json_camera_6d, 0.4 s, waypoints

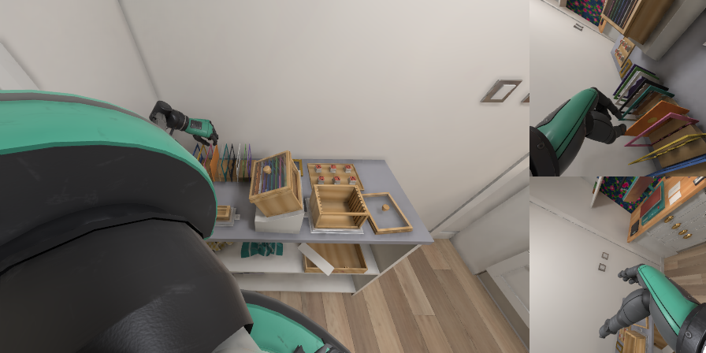R 566 119 43, -24 -72 65, 92 5 39, 96, tips 15 -12 123, 21 106 124, 4 106 125, -13 107 122, -28 104 102. L -227 -139 823, 9 34 93, -99 7 7, 3, tips 15 -33 124, 16 -60 125, 7 -44 74, -10 -40 66, -22 -39 60. Base. Head 45 46. Camera 669, 0 -69 -72
{"right": {"position": [0.566, 0.119, 0.043], "rotation": [0.314, -0.689, -0.653, 0.919, 0.047, 0.392], "gripper": 0.096, "thumb": [0.015, -0.012, 0.123], "index": [0.021, 0.106, 0.124], "middle": [0.004, 0.106, 0.125], "ring": [-0.013, 0.107, 0.122], "little": [-0.028, 0.104, 0.102]}, "left": {"position": [-0.227, -0.139, 0.823], "rotation": [0.042, 0.937, -0.348, -0.995, 0.071, 0.072], "gripper": 0.003, "thumb": [0.015, -0.033, 0.124], "index": [0.016, -0.060, 0.125], "middle": [0.007, -0.044, 0.074], "ring": [-0.010, -0.040, 0.066], "little": [-0.022, -0.039, 0.060]}, "base": [0.000, 0.000, 0.000], "head": [0.786, 0.809]}

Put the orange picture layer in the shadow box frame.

{"right": {"position": [0.566, 0.119, 0.043], "rotation": [0.314, -0.689, -0.653, 0.919, 0.047, 0.392], "gripper": 0.096, "thumb": [0.015, -0.012, 0.123], "index": [0.021, 0.106, 0.124], "middle": [0.004, 0.106, 0.125], "ring": [-0.013, 0.107, 0.122], "little": [-0.028, 0.104, 0.102]}, "left": {"position": [-0.229, -0.102, 0.859], "rotation": [0.043, 0.937, -0.348, -0.995, 0.071, 0.067], "gripper": 0.004, "thumb": [0.015, -0.033, 0.124], "index": [0.016, -0.060, 0.125], "middle": [0.007, -0.044, 0.075], "ring": [-0.010, -0.040, 0.066], "little": [-0.021, -0.039, 0.060]}, "base": [0.000, 0.000, 0.000], "head": [0.785, 0.808]}
